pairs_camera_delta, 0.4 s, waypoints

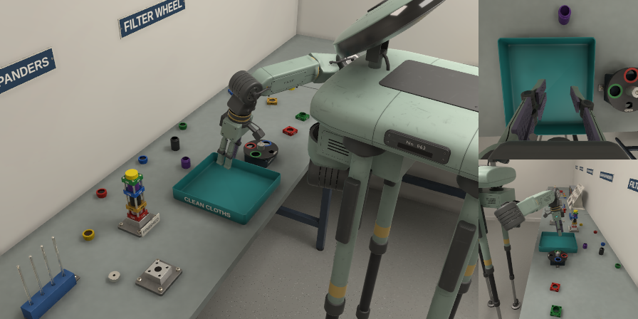R -29 -8 1438, -19 74 64, 51 -48 71, 44. Base. Camera 899, 0 -83 -55

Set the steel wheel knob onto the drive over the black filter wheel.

position x=-87 y=+70 z=-105 rotation rx=-3.9 ry=-7.9 rz=+2.6 | base forward=+0 left=+0 turn_left=+0.0
